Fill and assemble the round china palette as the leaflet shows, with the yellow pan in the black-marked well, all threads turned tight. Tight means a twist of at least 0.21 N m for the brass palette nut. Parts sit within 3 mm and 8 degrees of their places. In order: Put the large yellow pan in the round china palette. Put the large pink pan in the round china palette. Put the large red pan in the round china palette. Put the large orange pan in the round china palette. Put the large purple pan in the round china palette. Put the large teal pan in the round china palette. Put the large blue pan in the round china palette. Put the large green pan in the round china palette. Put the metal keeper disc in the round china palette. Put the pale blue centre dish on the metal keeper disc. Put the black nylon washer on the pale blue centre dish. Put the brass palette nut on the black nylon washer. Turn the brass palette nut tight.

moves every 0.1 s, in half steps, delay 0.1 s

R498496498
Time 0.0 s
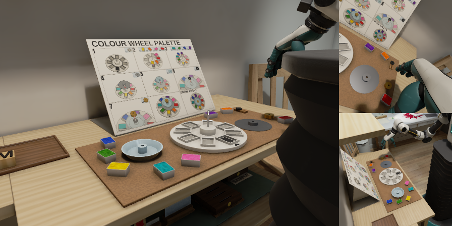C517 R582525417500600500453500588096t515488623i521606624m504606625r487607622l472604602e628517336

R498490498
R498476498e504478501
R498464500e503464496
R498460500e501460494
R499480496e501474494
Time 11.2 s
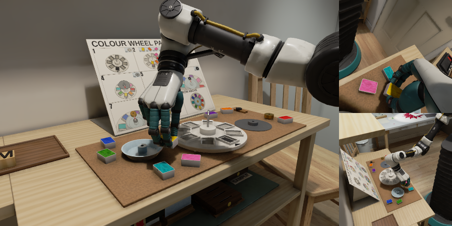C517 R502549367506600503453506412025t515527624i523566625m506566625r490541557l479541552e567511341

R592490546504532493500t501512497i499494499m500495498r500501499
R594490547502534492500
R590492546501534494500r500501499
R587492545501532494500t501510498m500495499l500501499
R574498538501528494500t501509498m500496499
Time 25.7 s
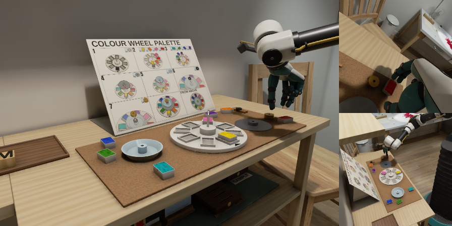C517 R586549427500600500587500549049t515515625i523578626m506579625r490540566l478539560e626481364

hold
hold
R498496498
hold
R500508498t500498500i500502500m500502500
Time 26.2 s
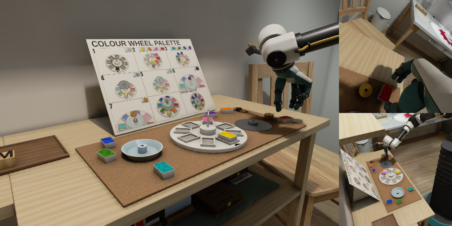C517 R591551428500600500592500540049t515515625i523578626m506579625r490540566l478539560e626480365

R500526498
R500538498
R498536498
R498524498
hold
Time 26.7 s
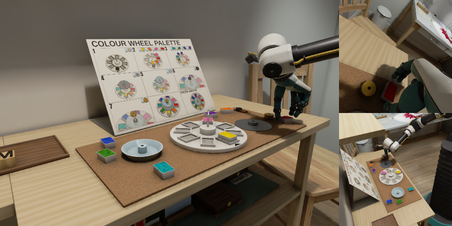C517 R592557428500600500592500540052t515513625i523580626m506581625r490540566l478539560e623489360

hold
hold
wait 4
Rt500506500i500495500m500495500
hold
Ri500495500m500495500
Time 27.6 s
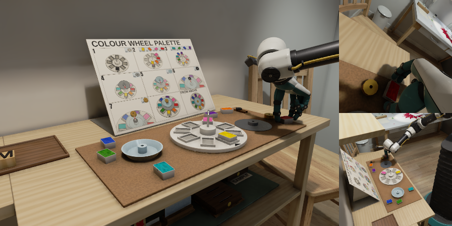C517 R592559428500600500592500540047t515516625i523578626m506578625r490540566l478539560e622491359

Rt500504500i500495500m500495500
Rt501510498i500494499m500495499r500500499l501500499
Rt500502500i500498500m500498500r500501500l501500500
Rt501508499i500495499m500496499r500500499l501500499
Rt501516496i499491498m500492497r500500497l500500498
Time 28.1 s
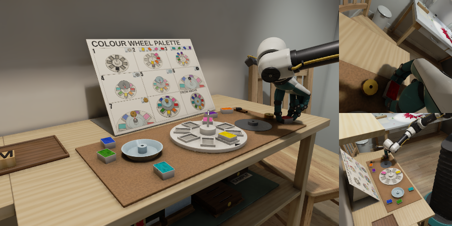C517 R592559428500600500592500540037t515521625i524573626m506573625r490540566l479539559e622491359

R493482496t501518496i499490498l501500497
R483458492500498502500t501515496m500492498r500500497
R459448483502494502500t501513498i499493499m500494499r500500497l501501497
R426458472503490505500t501511498m500495499
R400474462504488509500t501510498i500494499r500500497l500500498
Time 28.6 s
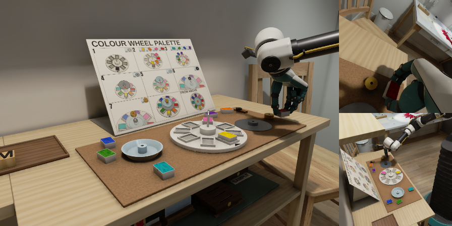C517 R586552426499600501590501543036t515521624i523572625m506572625r490540561l479540555e624486362

R392484459504488509500t501507499i500495499m500496499r500501497l500500498
R390488458504486509500t500506499i500496499m500497499
R390490458504486509500t500505500i499497500m500498500r500502499l500501499
R394492461504488509500t500504500i500498500r500501501l500501501
R394492461504488509500
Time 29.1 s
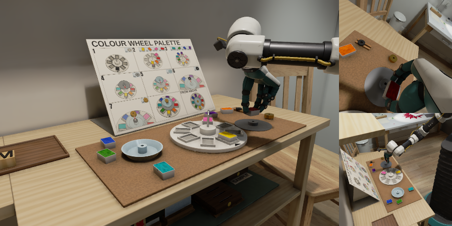C517 R558548416490599504585506553037t515520625i524572626m506572625r490541558l479540553e608504352

R405498464502488509500t501504499m500499499r500500502l500500502
R428508473503490507500t501503499r500499502l500499502
R461514483503494505500i499499500m500499500r500499503l500499502
R483508492
Rt500508499i499496499m500497500
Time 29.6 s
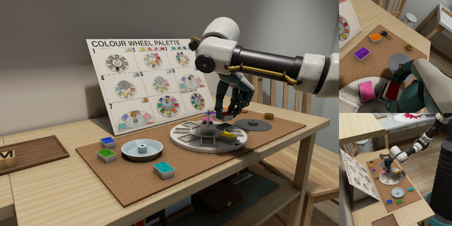C517 R539550410484599505580509560038t515520624i524572626m506573625r490541562l478540556e589514342

Rt500508499m500496499r499501498l501501499
Rl501501498
Rt501506499m500497499r500501497
hold
Rt501505499i500497499m500498499r500500499
R501498496
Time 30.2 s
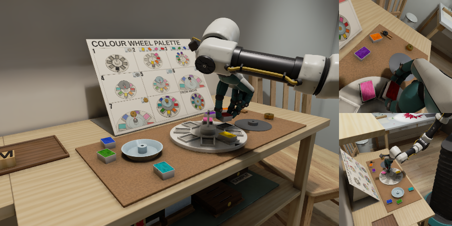C517 R539550410484599506580510560037t515520624i523572625m506572625r490542559l479541554e589514341

Rt500507499
Rt500511498i500495499m500496499l500500499
Rt501514498i499493500m500494499r500501498
Ri499493499l500501498
R500506500498498500500t501512498r500501498
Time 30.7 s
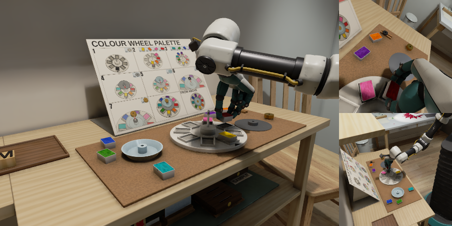C517 R540550409484599506580510560036t515521624i524572626m507572625r490542558l478541553e589514341

R500514502496498499500t501509499i500495499m499495499r500501498
R500516502t501507499i500496499m499497499
R498512498t501505499i500497499m500498499r500500501
R501506496t501504499i500498499r500499502l500499502
R503502497i500498500m500499500r500499503l501499503
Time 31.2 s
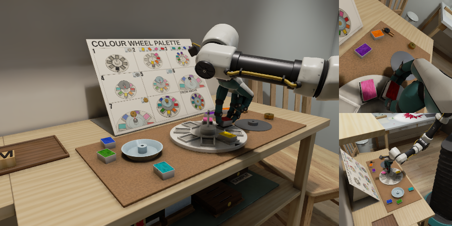C517 R539554410484599503579511560037t515520625i524572625m506572625r490543557l478542552e589515340

R504498499500500498500t500505499m500498500r500499503
R504498499499500496500t500509499i499496500m500496499
R500500498496500491500t500509499i499495499r500500499l500500499
R496502499495500485500t500508499r500501498l500500498
R494504501494500478500t500506499i500497499m500498499
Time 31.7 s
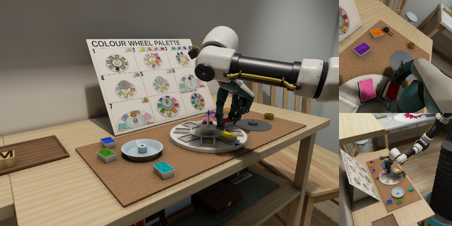C517 R540555410487599502579509560036t515520624i524572626m506572625r490541560l479541554e587514341

R492504500494500478500t500505499
R494502499497500487500t500504500i500498500m500499500r500499501l500500501
R497498497499500494500t500506499r500499502l500500502
Rt501509499i500496500m499497500r500500501l500500501
R500498498500500500500t500507499i500496499
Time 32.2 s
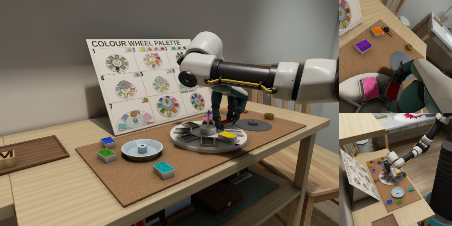C517 R539556410501600499580500560037t515521625i524572626m507572625r490541560l478540554e577514340

Rt500504499i500497499m500498499
Rt500501500i500499500m500499500
Rt500499500i500502500m501502500r500499500
Rt500497500i500504500m500504500
Rt500495500i500506500m500506500
Rt500495500i500506500m500505500r500500502l500499502
Rt500497500i499503500r500498503l501498503
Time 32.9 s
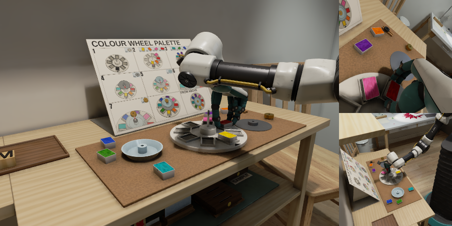C517 R539556410501600498580500560044t515517624i524576625m506576625r490541560l478540554e578514340

Rt500499500r500498503
Rr500499503l501499502
Rl500500502
R498494498
R500482498r500501501
R500470500500498500500r500501501l500501501
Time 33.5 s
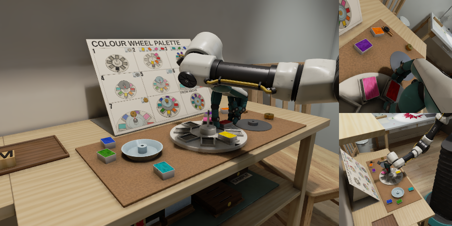C517 R539556410501600498580500560050t515514625i523579625m507579626r491540564l479539558e577514340

R504462511500490500500r500501501
R507464524500480500500l500500501
R516472548500466500500
R522484570500452500500
R526490587502440500500
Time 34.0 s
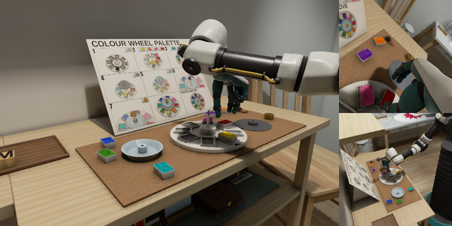C517 R541549415501600498571500570050t515514625i523579625m507579626r491541566l479539560e582512344

R528494592502436502500
R529494596502432502500
R529492596502432502500
R527494594502436502500
R526498587502438502500
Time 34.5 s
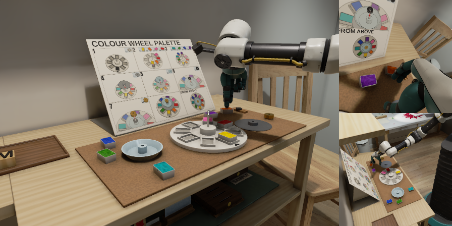C517 R548548439501600499522501598050t515514625i523579625m507579626r491541566l479539560e599502357

R522506570502446502500
R516512548502458502500
R507510524502478502500
R503502507502492500500
hold
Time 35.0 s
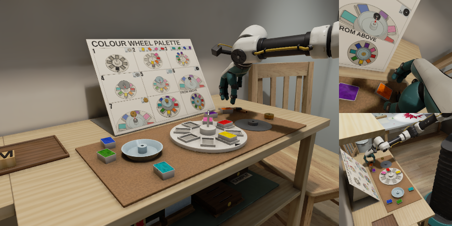C517 R552550456500600499481501598050t515514625i523579625m507579626r491541566l479539560e603494364

R501498496502500500500
hold
hold
R500516498t500504500i500496500m500496500
R500534498500502500500t501511499i500495500m500495499l500500499
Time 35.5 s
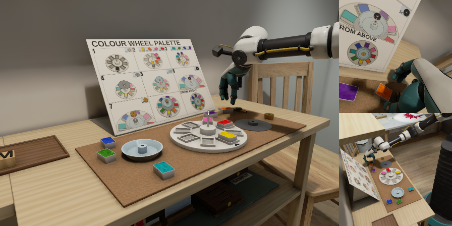C517 R553551456500600500481500598050t515514625i523579625m507579626r491541566l479539560e602494364

R499540496t500504500i500497500m500497500l501500500
R498528498t501512498i500493499m500493499r499500499l500500499
R500514498t499497500i501500500m500500501r499500501l500500501
Ri500501500m500501500
Rr500500501
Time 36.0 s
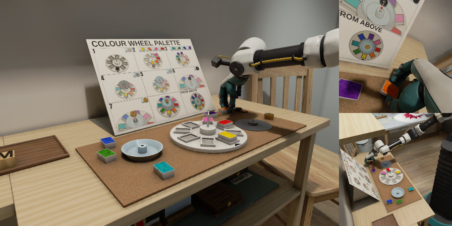C517 R553559456500600500482500598035t515523624i524573625m507573625r490540566l479539560e598497362

Ri500501500
Rt500505500i500495500m500495500l500500499
Ri500495500
Ri500495500m500495500
Rt500504500i500495500m500495500
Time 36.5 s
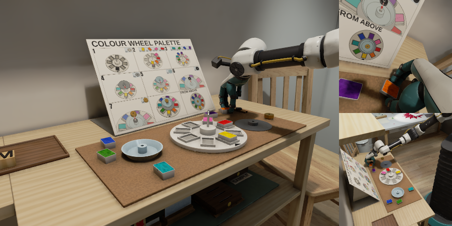C517 R553559456500600500482500598032t515523624i524570625m507570625r490540566l478539559e598497362

hold
Rt500501500i500499500m499500500
Rt501512497i499495498m500495498r500500498l501500499
Rt502524492i499489496m499489495r500500497l501500497
R499492496t503528490i498486495m500486494r500500497
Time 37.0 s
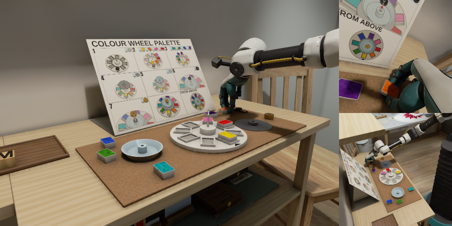C517 R553559456500600500482500598025t515526624i523566625m506567625r490540566l478539559e598497362

R499470494500502500500t502525491i498487496m499488495r500500497l501501497
R499446485m499487496r500500497
R495442456496508501500t502523493m499488496r500500497l501501498
R490456422493512503500t502520493i499488497m500489496r500500497l500500498
R486474401493516505500t502517495i500491498m500491497l500500498
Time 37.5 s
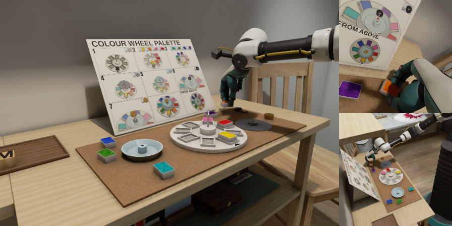C517 R552550450499600499486501599023t515528624i523566625m506565625r490540561l479540555e609494363

R486486393491516504500t501514496i500493498m500493497r500501497l500500498
R486494391491516504500t501511497i500494499m500495498l500501498
R484496392491516504500t500508498i499495499m500496498r500501498
R484498392491516506500i499496499r500501498l500501499
R484496392491516506500t500509498i499495499l500501499
